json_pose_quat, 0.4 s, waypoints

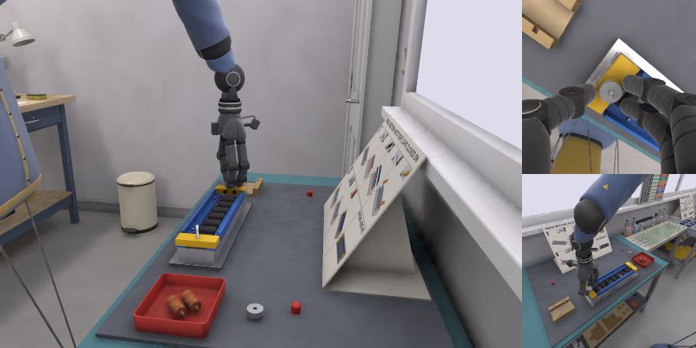R 671 124 95, 0 -1 -100, 35 -94 1, 28, tips 0 -26 177, 15 24 178, -15 25 178. Base. Camera 665 -941 442, 8 95 -30, 100 -8 1
{"arm": {"position": [0.671, 0.124, 0.095], "rotation": [0.004, 0.984, 0.176, -0.001], "gripper": 0.028, "thumb": [0.000, -0.026, 0.177], "index": [0.015, 0.024, 0.178], "middle": [-0.015, 0.025, 0.178]}, "base": [0.000, 0.000, 0.000]}

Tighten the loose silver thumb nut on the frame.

{"arm": {"position": [0.669, 0.122, 0.095], "rotation": [0.000, 0.835, 0.550, 0.000], "gripper": 0.029, "thumb": [0.000, -0.025, 0.177]}}
